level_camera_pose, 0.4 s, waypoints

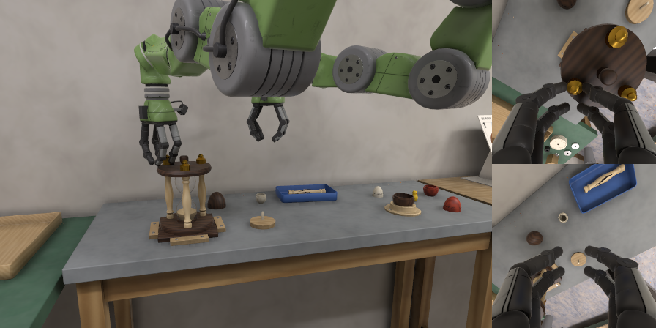R 64 107 947, -1 100 0, 95 0 -31, 32, tips 19 -24 146, 18 24 146, -18 24 146, -18 -23 146. L -217 147 805, 0 100 0, 76 0 -66, 20, tips 18 18 147, 18 -18 146, -18 -13 146, -18 13 146. Base. Camera 334, 0 20 98, 100 1 0
R516527487499600500595500469032t500500500i500500500m500500500r500500500 L446537451500600500576500434020t500500500i500500500m500500500r500500500 B500500500

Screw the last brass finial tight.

Rt500499500m500499500 L446537451500600500573500432003t500488496i500514495m500511495r500490495
